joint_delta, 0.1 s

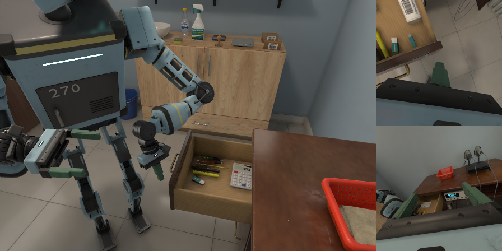R joints 25 6 -8 136 -121 64 -26, 433 -56 466, 53 84 -7, 84 -54 -10, 110. L joints 53 41 -80 125 -164 90 92, 341 166 152, 36 7 -93, 20 -98 0, 0. Torso joints 443. Camera 922 -65 855, -69 43 -59, 53 85 0

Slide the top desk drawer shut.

R501500501501500501501500 L520519452464505452567500
